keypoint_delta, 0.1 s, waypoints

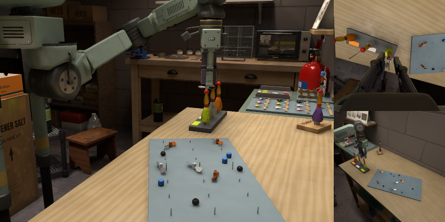R 127 153 974, 0 100 0, -5 0 -100, 22. Base. Camera 310, 0 25 97, 100 0 0

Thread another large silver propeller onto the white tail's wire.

R500470500 B500500500
